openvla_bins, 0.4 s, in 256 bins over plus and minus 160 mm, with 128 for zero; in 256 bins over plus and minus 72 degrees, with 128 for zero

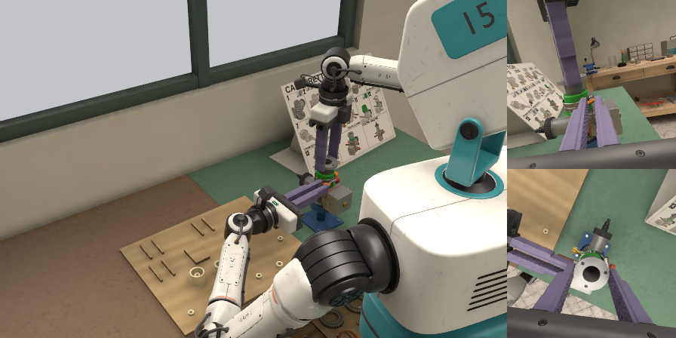R 185 -22 1334, -1 84 55, 58 -44 68, 57. L 168 47 1318, 78 -35 52, 62 48 -62, 12. Base. Camera 914, 1 -83 -55

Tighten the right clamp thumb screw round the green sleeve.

128 128 128 128 128 128 93 128 128 128 63 157 85 24 128 128 128
